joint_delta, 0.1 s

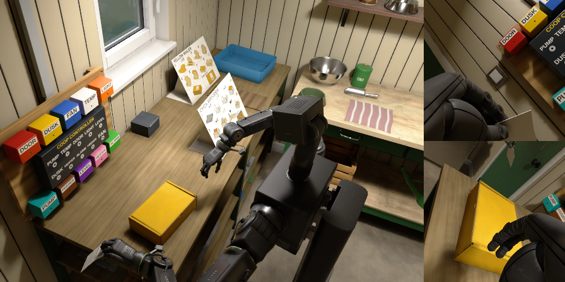R joints 80 62 -92 125 87 -42 -10, 420 -112 162, 3 8 -100, 35 93 8, 44, tips 13 11 104, 20 67 105, 5 68 105, -8 34 56, -18 33 50. L joints 27 89 -66 125 -48 -64 127, 490 411 196, 82 20 -54, -53 -13 -84, 0, tips 13 -34 104, 20 -44 105, 5 -45 105, -9 -35 49, -18 -34 45. Torso joints 795. Base. Camera -98 800 1210, 39 -67 -64, -84 -54 6

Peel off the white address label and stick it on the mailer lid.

R499502500498504502494501t500500500i500499500m500500500r500500500l500500500 L501498501501503499494501t501495499i499503499m500502499r500500500l500500500 B498503505
